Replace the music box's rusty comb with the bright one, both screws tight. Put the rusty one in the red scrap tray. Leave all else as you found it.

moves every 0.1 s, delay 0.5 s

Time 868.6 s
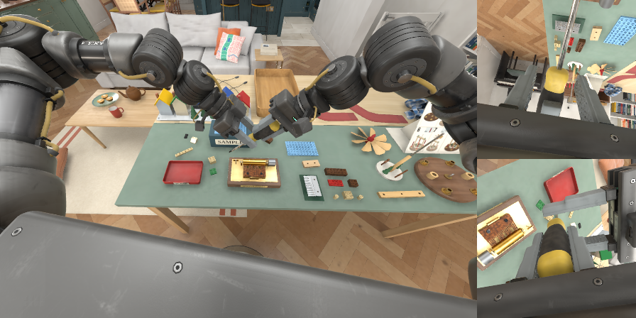C554 R517583331435575511426434512029e618547307 L515588331570571489516500599051e404533333 E510554

L486485502
L474482506503503501500e477487487
L464489510508509501500e473487483
R499501500499504500500 L459507515515518502460e474495485
R499504503495512500500 L458529520522527503460
R498509506491523499500 L458546524528533505460
R498513508487533499500 L459553525530536505460
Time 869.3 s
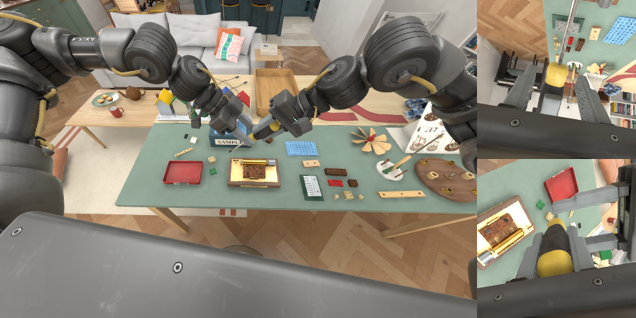C554 R517583331434575511426434512029e618547307 L510584332569571489517499599051e400531330 E510554

R497515508485540499500e483482509 L461553524530535505471
R497516507483543499500e476471510 L464552522529534504500
R497516507483544498500e471462511 L471550517527531504500
R498516507482544499500e465462510 L481549512524527504500
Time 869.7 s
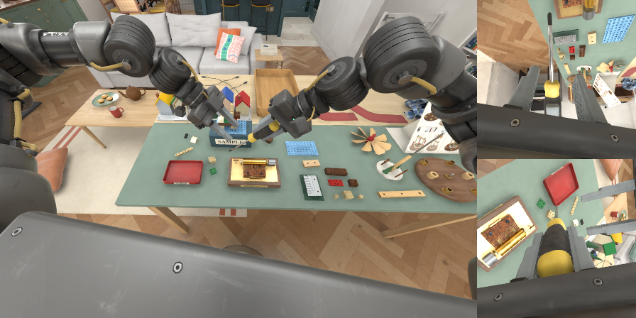C554 R516584332437576516429435527029e617547308 L495592339563577488547475585029e392531326 E510554

R499516507483545499500e462458508 L493546507521523503500
R500517506482545499500e458462507 L505545501517519502500
R499517504482545499500e455464505 L517543494513515502500
R499516504483544499500e456476505 L527541488509510502500
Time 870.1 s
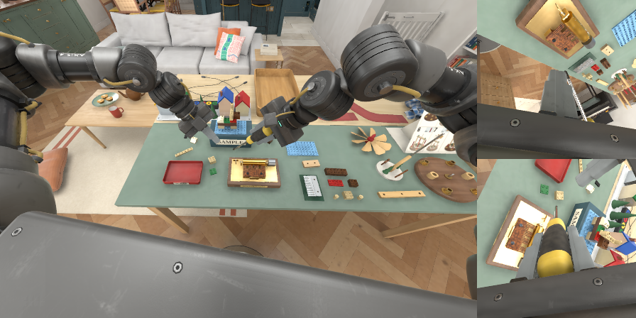C554 R515591335452582530456447572029e609539311 L481612347553584492578454542000e389537326 E510554

R499516504483544499500e457480503 L534537484506506501500
R499516503483544499500e459487503 L536532482
R498516502482545499500e461488501 L533525483501501500500
R497516501483544499500e465499503 L525518486
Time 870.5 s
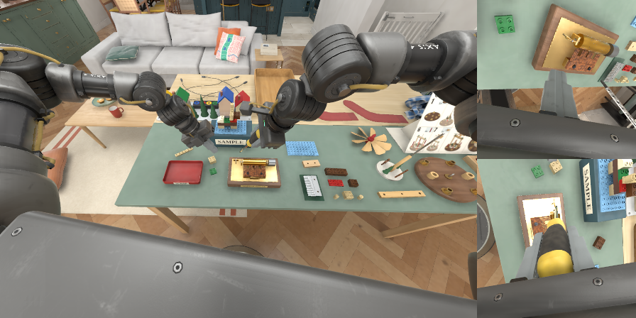C554 R515597337472591532506468595029e593524314 L481630348549587498587451508000e394544329 E510554

R496514502484541499500e472507504 L515510492
R496513501486537499500e477506503 L507504496
R497510501489529499500e482505502
R498506500492520499500e489505502
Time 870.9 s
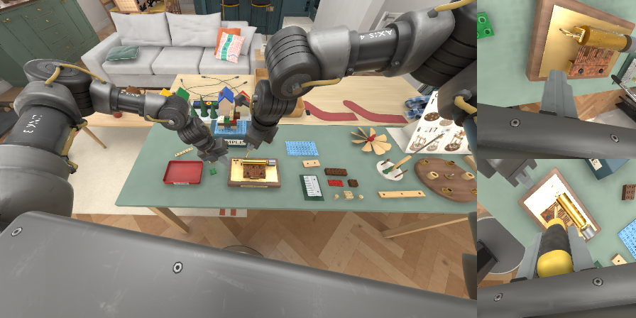C554 R514604338491597521559488580029e577518315 L494643342548588500588452501000e406553335 E510554

R499504499495512500500e495506502
R499501499498506500500
hold
R500499500
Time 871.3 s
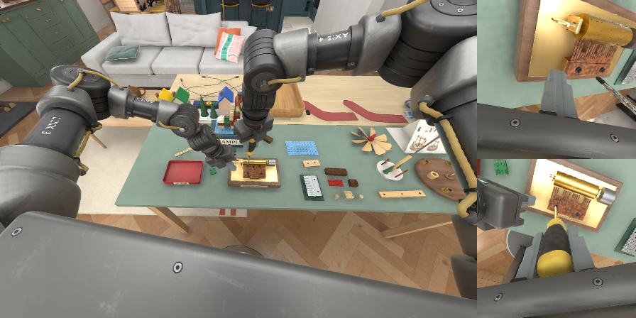C554 R513609339499600504590499543029e567520316 L498645340548588500588452501000e410556336 E510554

hold
L500501500
R501503500 L501508501501501500500
R501507500 L502515501500503500500
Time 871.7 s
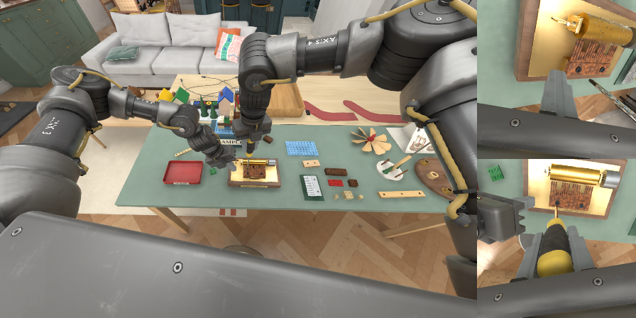C554 R512610339500600500595500532029e566521316 L498646340548588500588452501000e410556337 E510554

R501510499 L501519501
R501510499 L501518501
R501508499 L500516500
R501506499 L500511499
R500504500 L500507499
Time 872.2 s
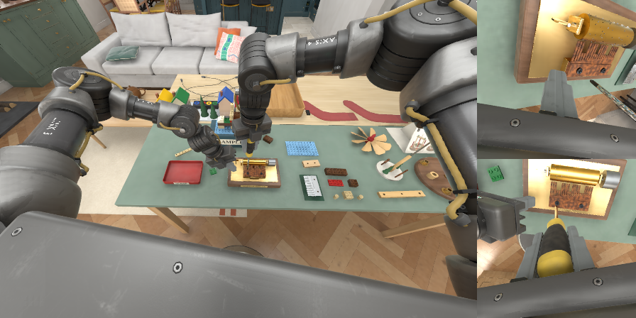C554 R512611339500600500595500533029e566522317 L499648340548588500588452499000e411558337 E510554

R500504500 L500505500
R500504500 L500504500
R500504500 L500503500
L500503499
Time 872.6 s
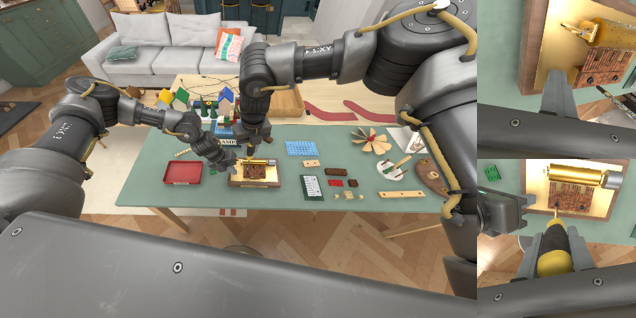C554 R513615339500600500595500533029e566524317 L499654340548588499588452499000e412562336 E510554

hold
L500503500
L500503500
L500505500e503500501
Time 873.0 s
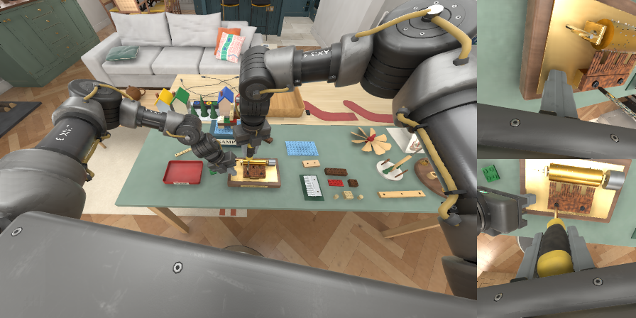C554 R513616339500600500595500533029e566526317 L499656340548588499588452499000e412563336 E510554

L500506500
hold
hold
hold
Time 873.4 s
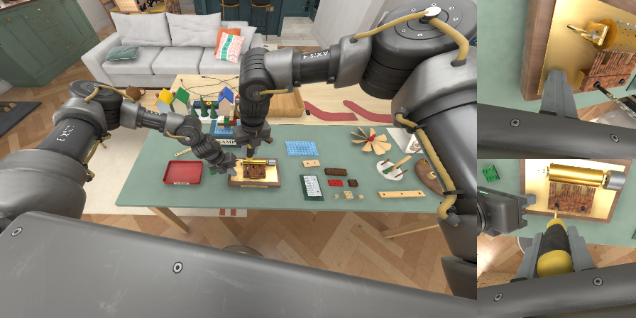C554 R513616339500600500595500533029e566526318 L499657341548588499588452498000e412564337 E510554

hold
R501500502
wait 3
R500505501500498500500
R500509501500492500500
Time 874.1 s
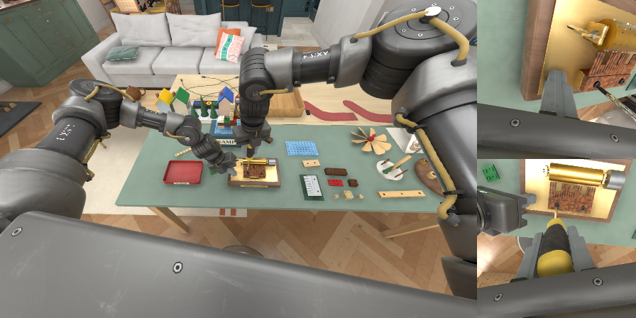C554 R513616339500600500595500533029e566526318 L499657341548588499588452498000e412563337 E510554

R501508501500472500500
R501505501500450500500e495489497
R500505501499437500500
R500505501500433499500
